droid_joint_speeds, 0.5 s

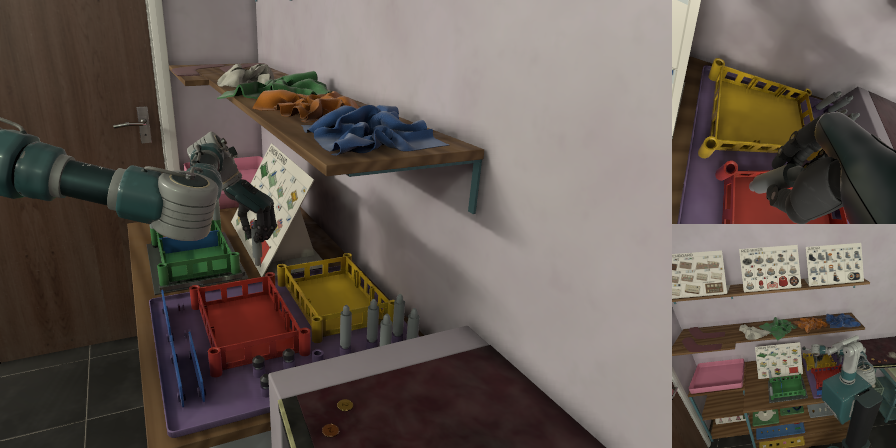R joints 69 43 -76 101 40 -101 103, 580 -198 182, -2 2 -100, 63 -78 -3, 16, tips 14 28 124, 21 59 126, 4 59 126, -13 52 121, -28 55 109. Torso joints 745. Base. Camera -66 -1144 679, 64 67 -38, 73 -69 1

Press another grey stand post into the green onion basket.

[0.06, -0.60, -0.09, -0.42, -0.04, -0.11, 0.16, 0.99, 0.000, 0.000, 0.000, 0.000, 0.000, 0.000, 0.000, 0.000, 0.000, 0.000, 0.000, 0.000, 0.000, 0.000, 0.000, -0.001, 0.000, 0.000, 0.000]
